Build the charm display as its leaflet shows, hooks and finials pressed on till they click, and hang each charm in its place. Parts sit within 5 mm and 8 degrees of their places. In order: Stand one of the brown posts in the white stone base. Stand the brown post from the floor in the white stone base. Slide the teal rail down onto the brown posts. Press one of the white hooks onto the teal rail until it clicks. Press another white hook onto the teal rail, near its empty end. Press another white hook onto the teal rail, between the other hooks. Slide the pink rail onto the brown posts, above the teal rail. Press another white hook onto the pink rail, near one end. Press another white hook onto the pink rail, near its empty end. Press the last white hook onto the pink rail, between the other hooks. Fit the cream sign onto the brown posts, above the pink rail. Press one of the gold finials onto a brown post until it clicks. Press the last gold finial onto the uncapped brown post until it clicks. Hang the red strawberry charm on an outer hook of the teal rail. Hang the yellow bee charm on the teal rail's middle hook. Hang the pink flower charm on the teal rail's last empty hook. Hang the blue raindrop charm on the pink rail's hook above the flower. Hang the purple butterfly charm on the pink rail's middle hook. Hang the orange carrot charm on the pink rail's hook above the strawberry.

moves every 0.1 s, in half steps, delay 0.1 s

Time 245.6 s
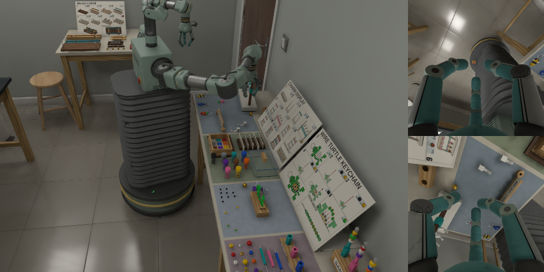C537 R565724635499600500400499497024t500462646i510506646m490506647e531679578 L474708780500600500595500468032t500524646i521488647m479488647e413655814

R486624448
R488620461
R492608473500500497500
R495578486
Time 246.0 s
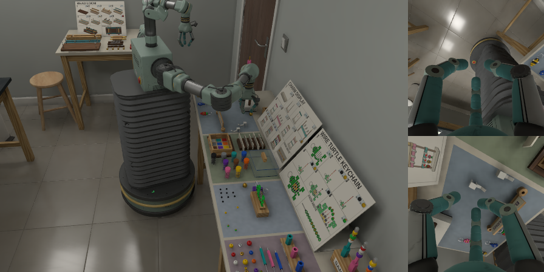C537 R563744627499600500400499496024t500462646i510506646m490506647e525690569 L474708780500600500595500468032t500524646i521488647m479488647e413655814

R496544495
hold
R497500500
hold
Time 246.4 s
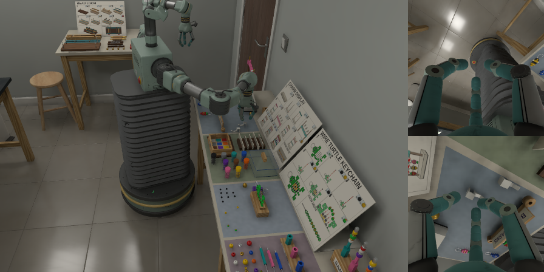C537 R563753626500600501400500496024t500462646i510506646m490506647e523695567 L474708780500600500595500468032t500524646i521488647m479488647e413655814

hold
hold
Rt500502500i498499500m502499500
hold
hold
Ri498499500m502499500
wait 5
R497514502498500501500
R497532502498502501500
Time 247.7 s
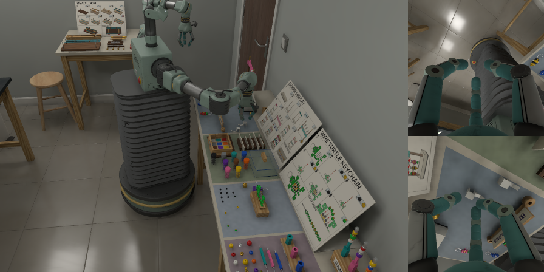C537 R563752626500600501400500496019t500464646i507504647m493504647e523695567 L474708780500600500595500468032t500524646i521488647m479488647e413655814

R497542502
R498540501
R498534501
R497526500
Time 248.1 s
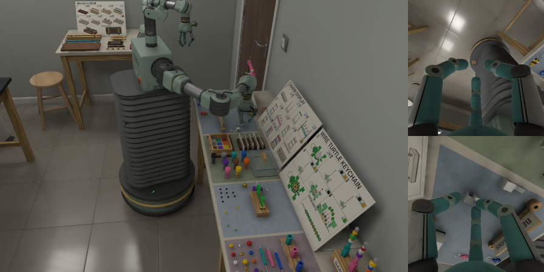C537 R563759626500600500400500497019t500464646i507504647m493504647e524697568 L474708780500600500595500468032t500524646i521488647m479488647e413655814

R497516500
R497506500
hold
hold
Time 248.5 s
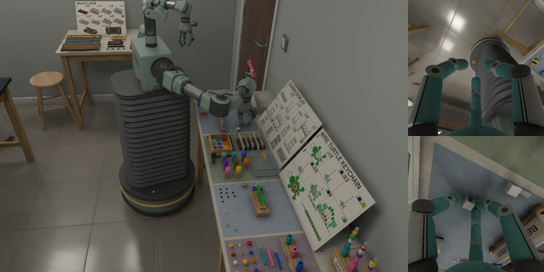C537 R563762626500600500400500497019t500464646i507504647m493504647e524698568 L474708780500600500595500468032t500524646i521488647m479488647e413655814

hold
Rt500501501
hold
Rt500501501
Rt500501501
Rt500502501
hold
Rt500502501
Rt500503500
Rt500504500
